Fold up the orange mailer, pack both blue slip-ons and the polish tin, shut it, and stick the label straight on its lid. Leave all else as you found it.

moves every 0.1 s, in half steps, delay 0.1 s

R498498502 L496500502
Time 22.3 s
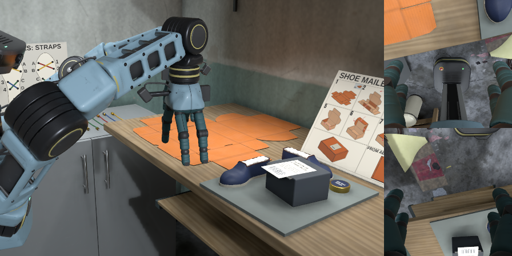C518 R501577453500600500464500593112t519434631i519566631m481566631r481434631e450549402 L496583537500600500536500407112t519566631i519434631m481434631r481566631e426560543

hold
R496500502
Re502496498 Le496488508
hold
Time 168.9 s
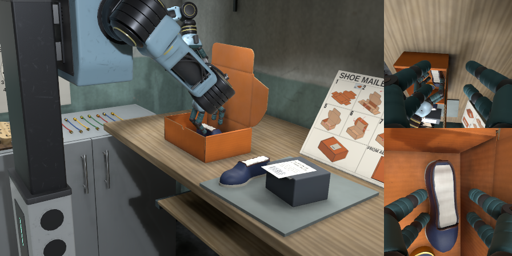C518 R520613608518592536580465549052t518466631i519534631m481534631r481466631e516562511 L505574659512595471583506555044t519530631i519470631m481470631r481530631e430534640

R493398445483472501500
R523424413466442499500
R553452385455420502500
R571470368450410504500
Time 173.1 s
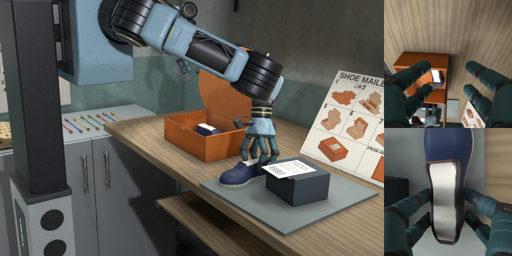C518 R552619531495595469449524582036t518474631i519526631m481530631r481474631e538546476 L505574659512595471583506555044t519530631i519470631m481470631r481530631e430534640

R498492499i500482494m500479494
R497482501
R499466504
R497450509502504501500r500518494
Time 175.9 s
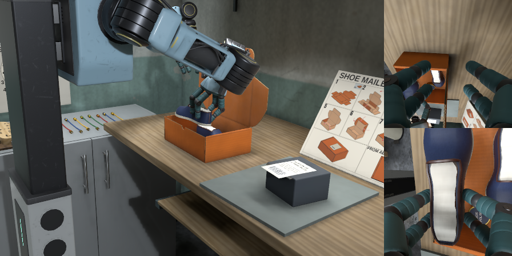C518 R513599583460592499579535551033t518476630i519524630m481528631r481475630e530549507 L505574659512595471583506555044t519530631i519470631m481470631r481530631e430534640

R499584497
R499576496
R499562496
R499548496
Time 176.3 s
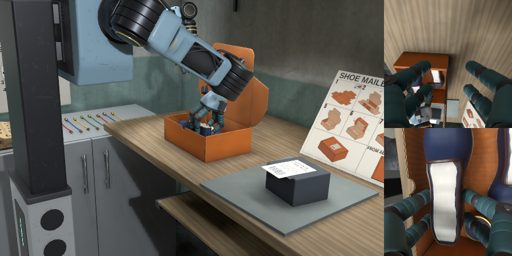C518 R513612583460592499579535551033t518476630i519524630m481528631r481475630e527553508 L505574659512595471583506555044t519530631i519470631m481470631r481530631e430534640

R499534496
R499524497
R499514497
hold
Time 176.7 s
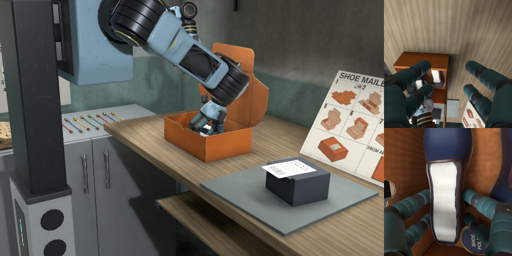C518 R513619583460592499579535551033t518476630i519524630m481528631r481475630e525555509 L505574659512595471583506555044t519530631i519470631m481470631r481530631e430534640

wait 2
Rt500508498i500487496m500484495r500514496
Rt500503499i500495499m500494499r500505499
Rt500499500i500501500m500501500r500499500
Rt500497500i500503500m500503500r500497500
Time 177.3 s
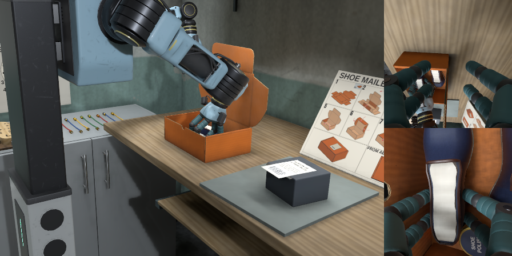C518 R513620583460592499579535551034t518475630i519525630m481529631r481475630e524555509 L505574659512595471583506555044t519530631i519470631m481470631r481530631e430534640

Rt500495500i500505500m500505500r500495500
Rt500491500i500509500m500508500r500491500
Rt500491500
Rt500495501m500502501r500495501
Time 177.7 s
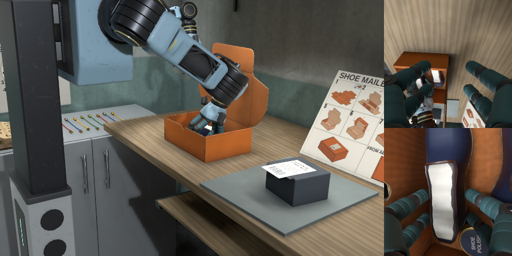C518 R513620583460592499579535551048t518467630i519531630m481535631r481468630e524555509 L505574659512595471583506555044t519530631i519470631m481470631r481530631e430534640

Rt500499501i500502501
Rm500498500
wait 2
R499486496
R499470496
